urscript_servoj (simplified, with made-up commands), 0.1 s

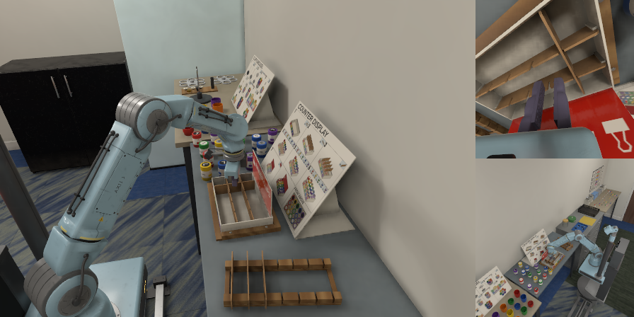R joints -40 39 0 85 -19 66 39, 502 371 77, 1 0 -100, 29 96 0, 15. Torso joints 410. Base. Camera 384 -496 694, 13 84 -52, 98 -17 -4
servoj([-0.7039, 0.6751, -0.0037, 1.4752, -0.3249, 1.1565, 0.6850])
rq_move(202)
set_torso([0.410])
set_base([0.000, 0.000, 0.0000])

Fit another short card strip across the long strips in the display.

servoj([-0.6879, 0.6310, -0.0464, 1.5502, -0.2845, 1.1211, 0.7920])
set_base([0.000, 0.000, 0.0001])
